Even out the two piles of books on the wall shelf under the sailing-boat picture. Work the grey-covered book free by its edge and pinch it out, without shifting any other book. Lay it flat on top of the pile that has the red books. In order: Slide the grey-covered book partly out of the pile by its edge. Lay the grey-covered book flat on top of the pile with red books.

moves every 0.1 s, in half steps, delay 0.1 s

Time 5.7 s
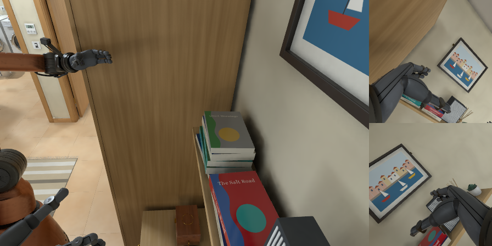C536 R470564293570483569568488428081t513490603i518589604m503590605r489590602e350570253 L436562416547483413415518451080t513510603i518411604m503411605r489410602e334566396

hold
L508502494504500500500
L521504483512500500500
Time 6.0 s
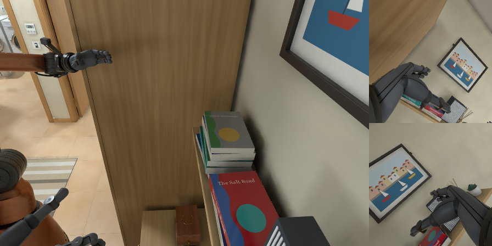C536 R470564293570483569568488428081t513490603i518589604m503590605r489590602e350570253 L437562415547484413415519451080t513510603i518411604m503411605r489410602e335566397

L537508471522498499500
L551512460528496499500
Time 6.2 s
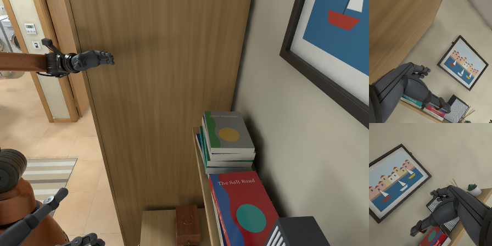C536 R470564293570483569568488428081t513490603i518589604m503590605r489590602e350570253 L440563412547491412415523452080t513510603i518411604m503411605r489410602e336566397

L558514456532496499500
L560514452534498501500
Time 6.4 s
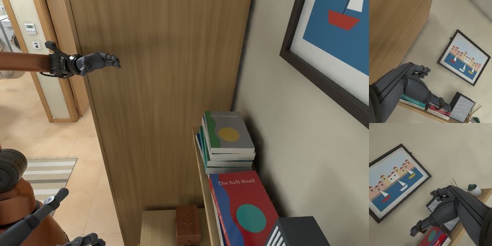C536 R470564293570483569568488428081t513490603i518589604m503590605r489590602e350570253 L445565408548499412416527453080t513510603i518411604m503411605r489410602e337565398

L562516452536498501500
L562516452536496499500
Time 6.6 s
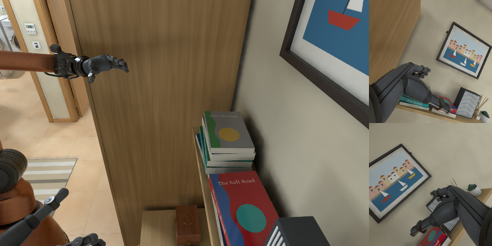C536 R470564293570483569568488428081t513490603i518589604m503590605r489590602e350570253 L452567403548511413416533457080t513510603i518411604m503411605r489410602e340565399

L564514454536496499500
L564516456536496499500
